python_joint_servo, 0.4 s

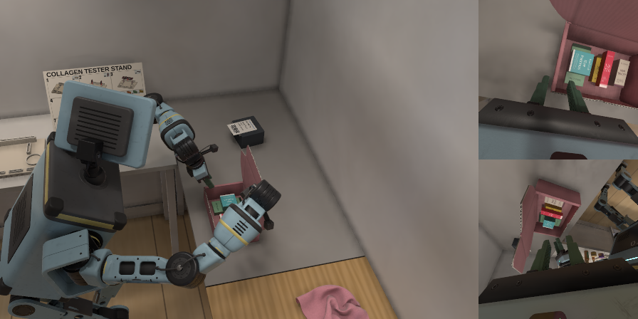R joints 136 29 -67 57 -63 106 101, 603 -178 261, -10 55 -83, -87 -45 -19, 30. L joints 135 29 -86 108 -102 92 79, 545 92 113, 42 1 -91, 0 -100 -2, 36. Torso joints 312. Base. Camera 272 -1158 1464, 21 69 -69, 97 -25 5
right.servo_j([2.369, 0.512, -1.169, 0.991, -1.106, 1.847, 1.766])
right.gripper.move(0.030)
left.servo_j([2.349, 0.501, -1.506, 1.893, -1.781, 1.603, 1.376])
left.gripper.move(0.036)
torso.move(0.312)
base.move(0.000, 0.000, 0.000)

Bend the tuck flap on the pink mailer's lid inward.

right.servo_j([2.447, 0.315, -1.161, 0.505, -1.100, 1.843, 1.766])
left.servo_j([2.349, 0.502, -1.506, 1.895, -1.782, 1.603, 1.378])
